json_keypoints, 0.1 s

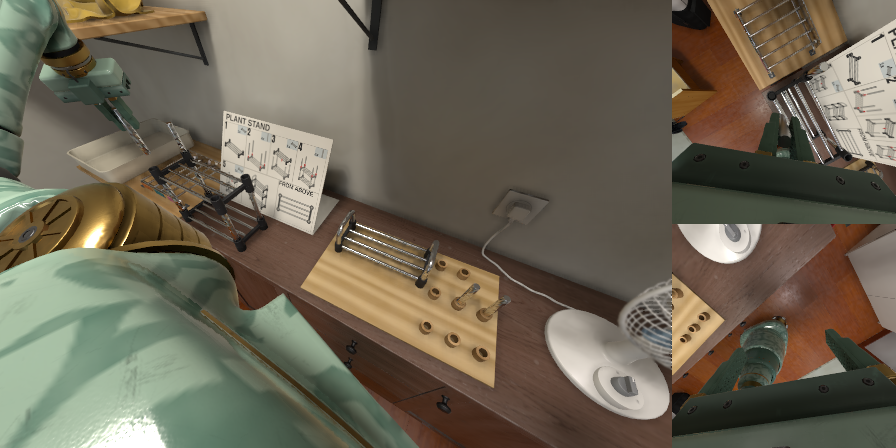R 341 -334 1052, 0 1 -100, -18 -98 -1, 110. L 133 756 1147, 13 24 -96, 90 -43 1, 15. Base. Head 46 49. Camera 117 56 1379, 46 47 -75, 72 -70 0
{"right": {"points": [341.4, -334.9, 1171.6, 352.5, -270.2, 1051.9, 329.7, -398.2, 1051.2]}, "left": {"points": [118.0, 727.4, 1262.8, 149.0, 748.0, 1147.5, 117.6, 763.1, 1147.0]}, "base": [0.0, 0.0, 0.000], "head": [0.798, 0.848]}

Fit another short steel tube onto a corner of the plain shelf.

{"right": {"points": [341.9, -334.9, 1171.6, 353.0, -270.3, 1051.8, 330.2, -398.3, 1051.3]}, "left": {"points": [108.4, 762.7, 1255.1, 131.8, 788.9, 1139.9, 113.5, 796.9, 1139.7]}}
